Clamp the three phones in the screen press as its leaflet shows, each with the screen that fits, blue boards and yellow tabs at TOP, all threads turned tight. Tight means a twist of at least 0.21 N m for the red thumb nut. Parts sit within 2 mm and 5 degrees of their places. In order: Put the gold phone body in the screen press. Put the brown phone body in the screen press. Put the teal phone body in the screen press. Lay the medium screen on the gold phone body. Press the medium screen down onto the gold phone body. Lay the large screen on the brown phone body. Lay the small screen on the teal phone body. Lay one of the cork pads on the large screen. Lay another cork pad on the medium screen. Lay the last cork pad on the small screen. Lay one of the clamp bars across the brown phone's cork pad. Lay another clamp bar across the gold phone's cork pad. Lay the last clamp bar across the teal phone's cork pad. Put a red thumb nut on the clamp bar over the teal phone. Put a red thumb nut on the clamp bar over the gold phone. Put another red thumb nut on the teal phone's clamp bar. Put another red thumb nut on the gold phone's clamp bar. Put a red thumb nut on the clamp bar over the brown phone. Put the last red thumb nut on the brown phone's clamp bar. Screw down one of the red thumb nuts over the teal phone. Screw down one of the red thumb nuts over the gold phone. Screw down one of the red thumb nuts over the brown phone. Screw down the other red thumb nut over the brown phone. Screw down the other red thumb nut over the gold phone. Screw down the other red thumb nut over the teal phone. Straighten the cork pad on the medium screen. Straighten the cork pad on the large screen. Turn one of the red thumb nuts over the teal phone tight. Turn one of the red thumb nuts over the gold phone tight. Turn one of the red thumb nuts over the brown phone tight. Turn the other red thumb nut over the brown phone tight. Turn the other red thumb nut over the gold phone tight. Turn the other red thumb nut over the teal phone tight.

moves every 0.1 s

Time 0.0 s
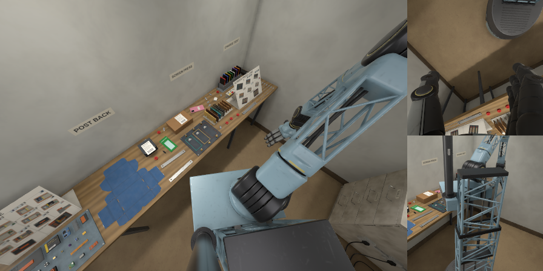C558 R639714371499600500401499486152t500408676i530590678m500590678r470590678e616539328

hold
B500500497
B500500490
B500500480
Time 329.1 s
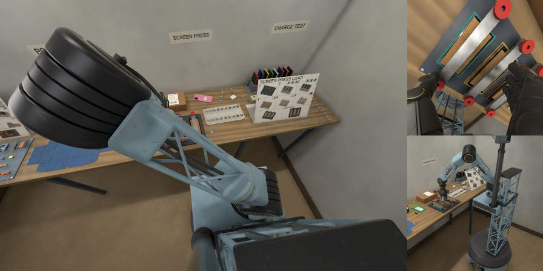C558 R453684374508599511562487578146t500411674i530580679m500580678r470580678e463533286

R528500502t500507502
R528500492t500507502
R523494488t500504501
R514486492t500501501
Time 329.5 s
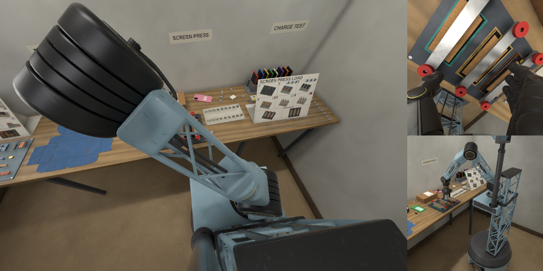C558 R463682373508599511562487578139t500418676i530580679m500580678r470580678e468529288

R507489495
Rt500499500
hold
hold
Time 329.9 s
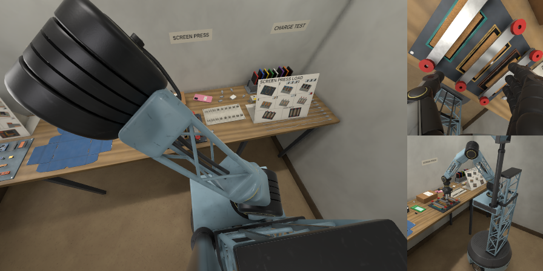C558 R464681372508599511561486578139t500418676i530580679m500580678r470580678e471527286

R500499502500502500500t500501500m500499500r500499500
R500499503500505501500t500504500i500496500m500496500r500496500
R500500504499506501500t500505500e494504501
R500500504499506501500m500496500r500496500e493505501
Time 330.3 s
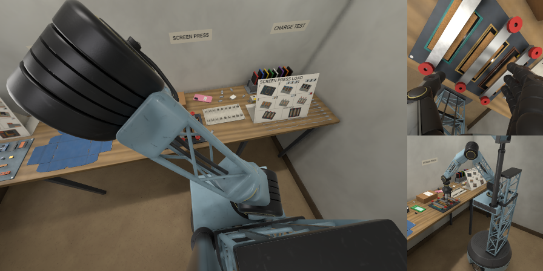C558 R464681373508599510566487574131t500422676i530577679m500576678r470576679e469528286

R499500504500506501500i500497500m500496500r500496500e496504501
R500500504500506501500t500503500i500497500m500496500e497503502
R500500504499506501500i500497500m500496500r500496500e497503503
R499500504499506500500t500504500i500496500m500496500r500496500e497504503
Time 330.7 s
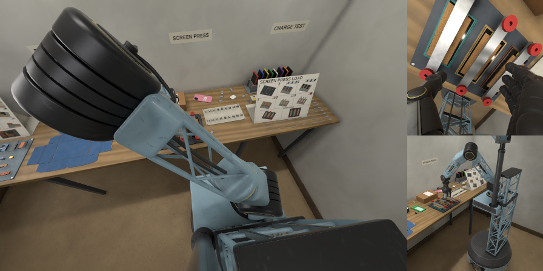C558 R463681375508599508573489567124t500425676i530573679m500572678r470572678e467529287

R499500504500506500500t500506500i500493500m500496500r500496500e497503502
R500500503500506501500t500509500i500495500m500496500r500496500e497503502
R500500504499506501500t500508500m500496500r500496500
R500500504499506501500t500508500i500496500m500494500r500495500
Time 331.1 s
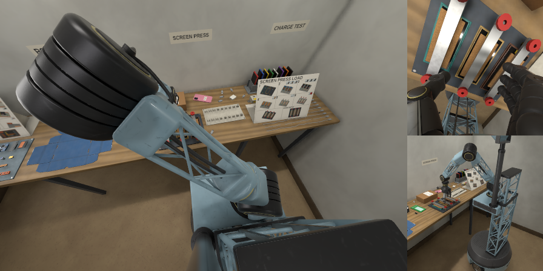C558 R463680376508599507579490560111t500433676i530568679m500567678r470567678e466531288

R500500504500506501500t500506500i500492500
R500501503500506501500t500506500i500490500m500495500r500495500
R499501503499506501500t500506500i500496500m500495500r500496500
R500500504499506501500t500506500i500496500m500494500r500495500
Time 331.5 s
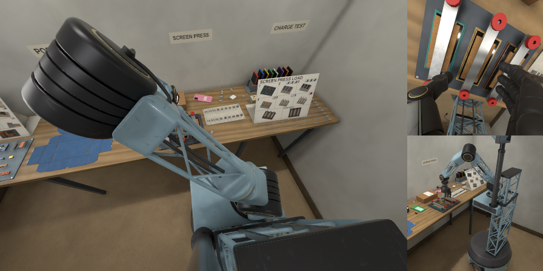C558 R463681378507600505584492553098t500439676i530560679m500561678r470562678e465532289

R500500504500506501500t500506500i500496500r500496500
R499500503500506501500t500506500i500494500m500495500r500494500
R499500504499506501500t500506500m500495500r500492500
R500501504499506501500t500506500i500496500m500494500r500495500
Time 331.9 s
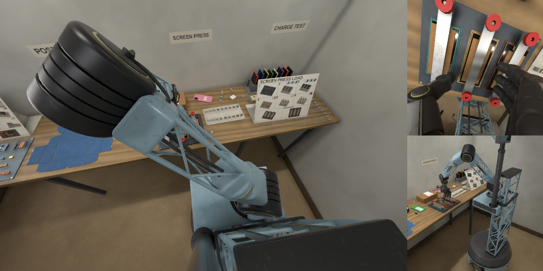C558 R462681379506600504589493545086t500446676i530555678m500555678r470555678e464533291

R500501504500506501500t500505500i500496500m500495500r500495500
R500501503500506501500i500494500m500495500r500495500
R500501504499506500500t500504500m500495500r500495500
R500501504499506500500t500504500i500495500m500495500r500494500
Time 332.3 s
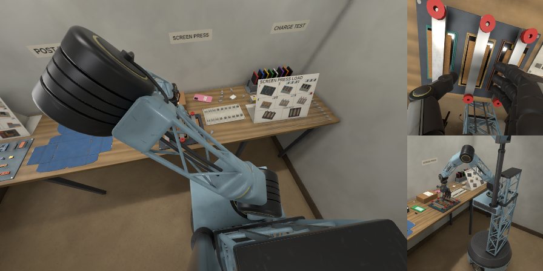C558 R462682381506600502593494536076t500450677i530549678m500549678r470550678e462535292

R499501504500506501500t500504500i500495500m500495500r500495500
R500501503500506501500t500505500i500495500m500495500r500494500
R500502503500506501500t500505500i500495500m500495500r500495500
R499502503499506501500t500505500i500495500m500495500r500494500
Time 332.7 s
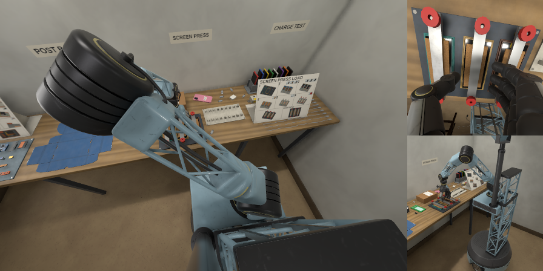C558 R462682382504600502596495527065t500455677i530543679m500543678r470543678e462536293

R500504503499506501500t500505500i500495500m500495500r500495500
R501505503500505501500t500506500i500494500m500495500r500495500
R500503502500503501500i500494500m500495500r500495500
Rt500503499i500498500m500498500r500498500
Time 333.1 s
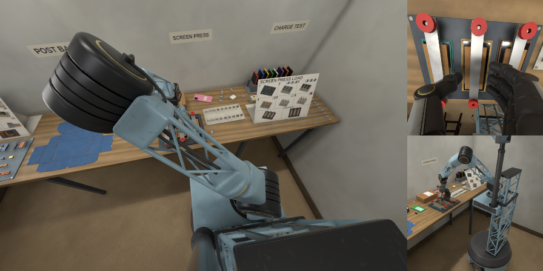C558 R462684383503600501598497521054t500460677i530537679m500538678r470538678e461538295

Rt500508498i500496499m500496499r500495499
R500500500t500502499i500498499m500499499r500499499
Ri500499500m500498500r500499500
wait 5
R500500499
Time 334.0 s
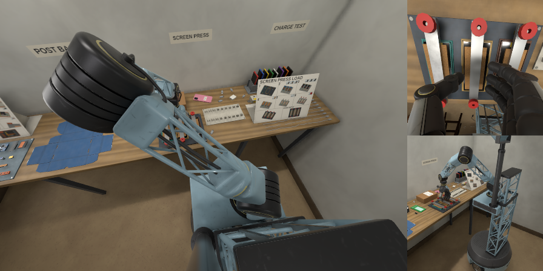C558 R462684383503600501598497522049t500463675i530536678m500535678r470536678e461538295

hold
hold
hold
R501510499i500499500e493507501
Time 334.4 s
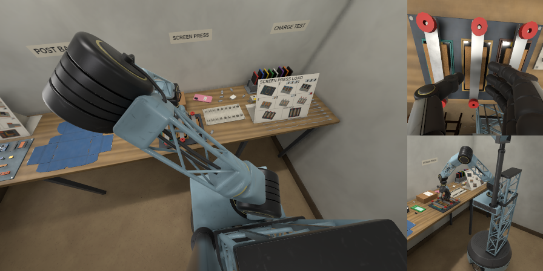C558 R462684383503600501598497522049t500463675i530536678m500535678r470536678e461538295

R501519499500500499500t500503500i500497500m500498500r500498500e490512505
R501519499t500500501i500498500m500499500e493510507
R501513500t500501500m500499500e496506506
R501507500t500504499i500497499m500497499r500497499e498503503
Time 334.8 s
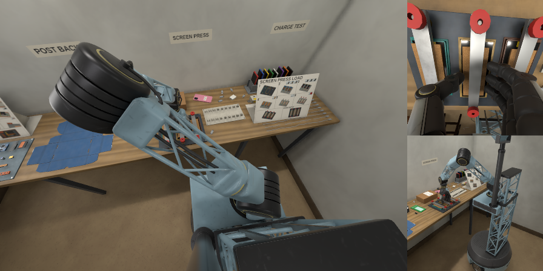C558 R462692383504600501598496522047t500464676i530534678m500534678r470534678e457542298

Rt500503500i500496500m500497500r500497500e499501501
Rt500499500i500495500m500496500r500495500
Ri500495500m500496500
Ri500495500m500496500r500495500
Rm500496500r500495500
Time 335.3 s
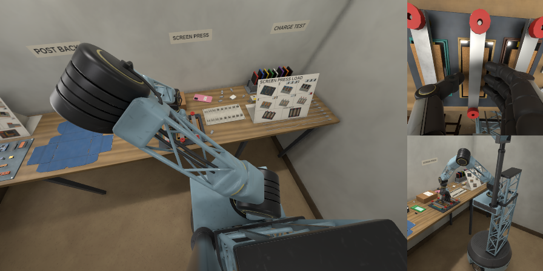C558 R462692383504600501598496522042t500464676i530529678m500530678r470530678e457542298

Rt500502500i500499500m500501500r500499500
Rt500505499i500499499m500500499
R499501499t500506499r500500499
Rm500499500
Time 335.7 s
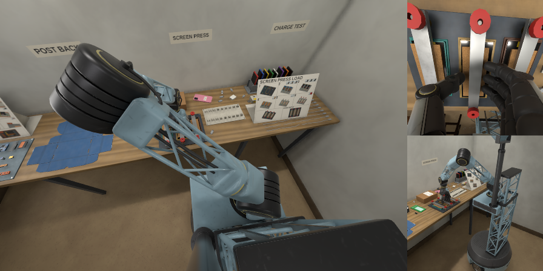C558 R462692383504600501598496522038t500467675i530528678m500528677r470528678e457542298

Ri500498500
R501501500r500499500
R501501501
R501501501
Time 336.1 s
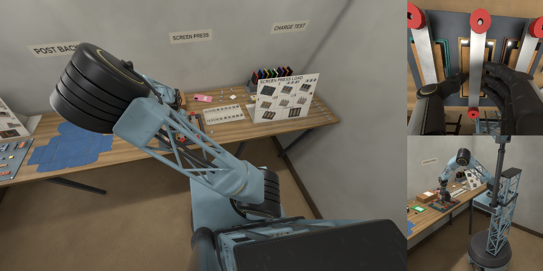C558 R462692383504600501598496522036t500469675i530527678m500528677r470528677e457542298

R501501501
R502501501
hold
Rt500503500i500497500m500498500r500498500
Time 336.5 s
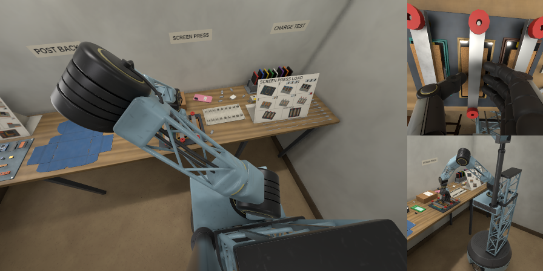C558 R463692383504600501598496522033t500470674i530525678m500527677r470526677e457542298

hold
Rt500503500m500498500r500498500
Rm500498500r500498500
hold
hold
Ri500498499
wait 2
R500494500
R502486500
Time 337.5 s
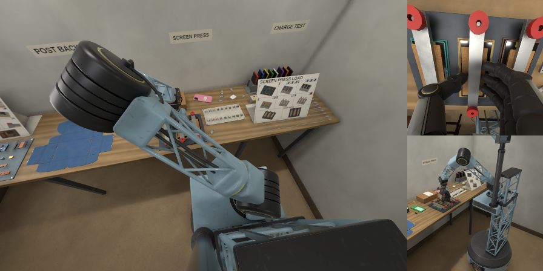C558 R463690383504600501598496522030t500471675i530524677m500525678r470525677e458542298

R513482502t500501500i500499500m500500499r500499500
R526482505t500498501i500503501m500503501r500503501
R539489509t500495501i500507501m500506501r500506501e515489511
R545496511t500497501i500505501m500504501r500504501e515492517
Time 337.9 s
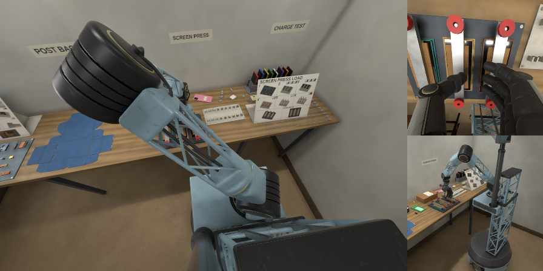C558 R476684386504600501598496522035t500469675i530528678m500528678r470528678e464536299

R541502509500501500500t500495501i500506500m500505500r500506500e513495519
R533504507e510497516
R518503503t500497500m500503500
R506501501
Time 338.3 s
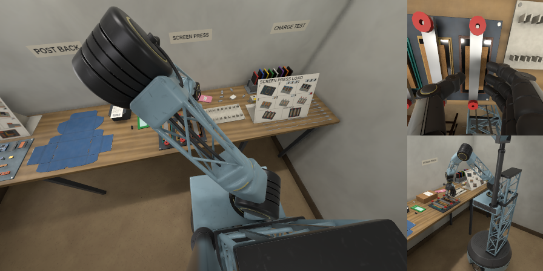C558 R487685388503600501598497521043t500466676i530532678m500532678r470532678e468534306

hold
hold
R500500501
hold
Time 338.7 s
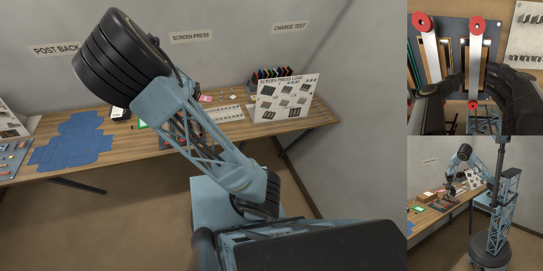C558 R487685388504600501598496521044t500465676i530532678m500532678r470533678e468535306

hold
hold
R499508500
R499516500
R499516500
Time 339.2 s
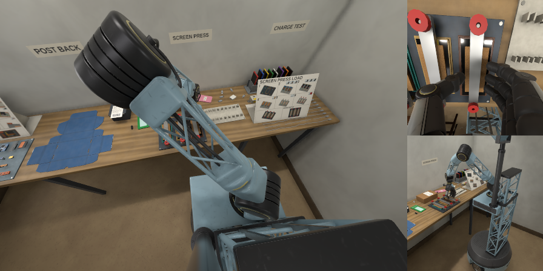C558 R487688388504600501598496521044t500465676i530532678m500532678r470533678e467536308

R499511499
R499506499
R499503500
R498501500
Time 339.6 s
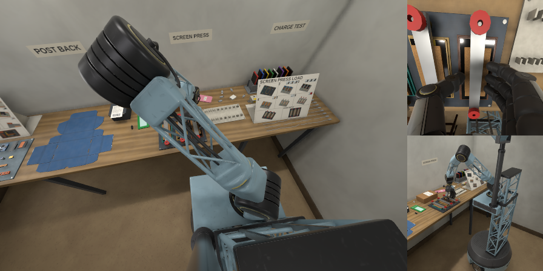C558 R486692388504600501598496521044t500465676i530532678m500532678r470533678e466538309

R497501499
R497501499
R497501499r500499500
hold
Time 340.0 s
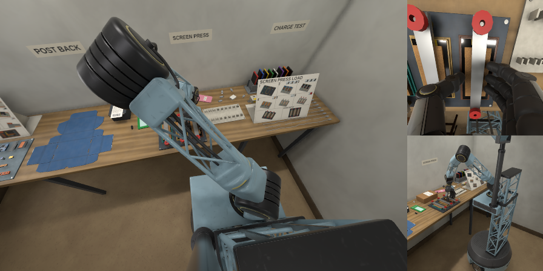C558 R485692388504600501598496521044t500465676i530533678m500533678r470534678e466538309

hold
Rr500498500
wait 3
Rm500499500
Rr500497500
hold
R500501500
hold
hold
R500501500
R501501500
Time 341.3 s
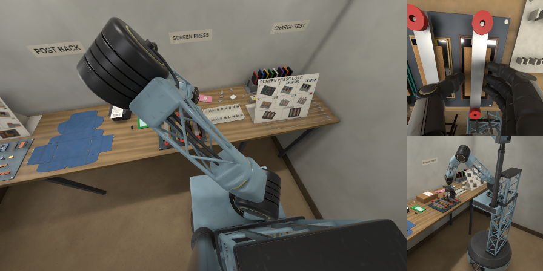C558 R486692388504600501598496521043t500465676i530533678m500532678r470532678e466538309

hold
hold
Rm500501500
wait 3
Rr500499500
Rr500501500
hold
hold
R501500500
hold
